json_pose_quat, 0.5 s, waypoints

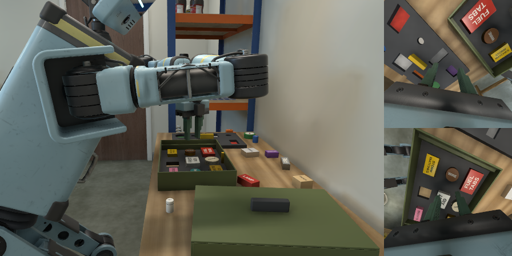R 414 -50 99, 0 0 -100, 98 22 0, 35. L 504 103 100, 0 1 -100, -98 -20 -1, 47. Base. Camera 3 -850 341, 44 87 -23, 89 -45 1
{"right": {"position": [0.414, -0.050, 0.099], "rotation": [0.001, -0.624, -0.782, -0.001], "gripper": 0.035}, "left": {"position": [0.504, 0.103, 0.100], "rotation": [0.004, -0.775, 0.631, 0.001], "gripper": 0.047}, "base": [0.000, 0.000, 0.000]}

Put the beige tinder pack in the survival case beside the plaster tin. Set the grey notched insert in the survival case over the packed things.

{"right": {"position": [0.414, -0.049, 0.100], "rotation": [0.001, -0.624, -0.782, -0.003]}, "left": {"position": [0.504, 0.103, 0.099], "rotation": [0.000, -0.776, 0.631, 0.000]}, "base": [0.000, -0.007, 0.045]}
